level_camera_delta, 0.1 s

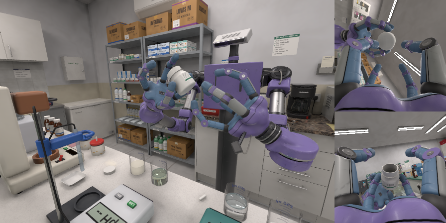R 19 -2 478, 39 -60 -69, -11 72 -69, 98, tips 0 -68 179, 68 0 179, 3 50 180, -49 -4 180. L 118 47 447, -75 -57 34, -25 -23 -94, 93, tips 0 55 179, 55 0 179, -1 -57 179, -54 0 178. Camera 446, -1 24 97, 100 3 0

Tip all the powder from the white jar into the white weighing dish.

R469514478511515531485t500499500i500500500m497493499r506504498 L516512493500500500498t500501500i500500500m500502500r500500500
